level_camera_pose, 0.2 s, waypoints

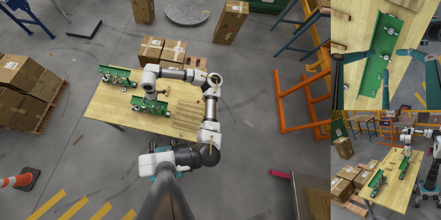R -89 820 364, 0 100 0, -42 0 -91, 56, tips 0 -35 199, 30 17 200, -30 17 199. Base. Camera 1041, 0 93 36, 100 0 0
R478705341500600500458500409056t500500500i500500500m500500500 B500500500

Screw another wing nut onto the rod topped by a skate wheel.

R494703339503600500458502409062t500498500i503502500m497502500
